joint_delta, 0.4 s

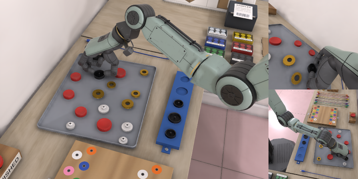R joints 46 28 76 19 -72 -31, 599 -420 10, 0 0 -100, 97 -26 0, 18, tips 22 30 129, 23 80 130, 8 53 87, -14 48 77. Torso joints 618. Camera 563 356 681, -8 -72 -69, -100 6 5

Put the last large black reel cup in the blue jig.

R506489557499456509484t500506498i501493498m500500494r500501495
